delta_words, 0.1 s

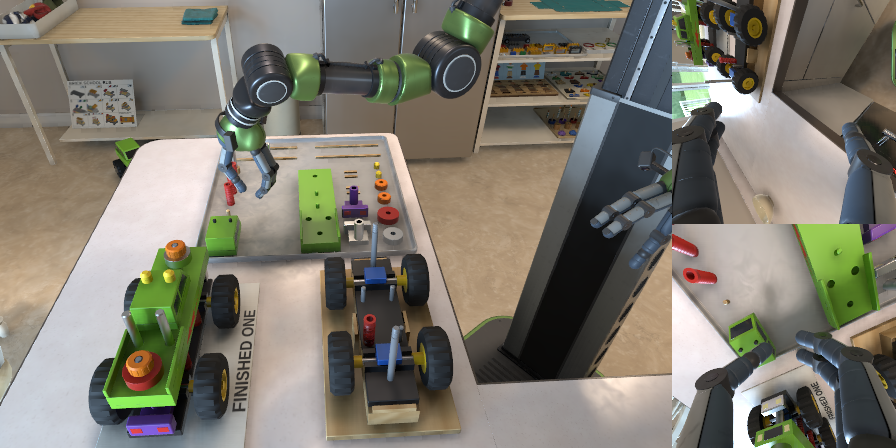R -166 521 766, 6 100 -2, 95 -7 -31, 26, tips 0 -22 146, 12 21 146, -12 21 147. L 426 467 533, -66 72 -23, 68 69 23, 126, tips 0 75 145, 12 -74 147, -12 -74 147. Base. Camera 1567, 0 63 78, 100 0 0

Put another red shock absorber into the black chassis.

R left 37 away 55 cw 4 close 1t500500500i500500500m500500500 L right 0 B500500500
